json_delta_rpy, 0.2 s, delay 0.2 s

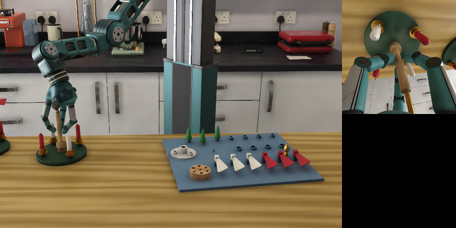R 589 65 97, 6 -17 -98, 29 -94 18, 21, tips 0 -19 152, 16 9 152, -16 9 152. Base. Camera 1216 1168 600, -68 -65 -35, -69 72 1

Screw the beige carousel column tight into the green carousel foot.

{"arm": {"position": {"x": -0.5, "y": -0.4, "z": 0.4}, "rotation": {"roll": 0.1, "pitch": 0.0, "yaw": 23.2}, "grip": 0.16}}
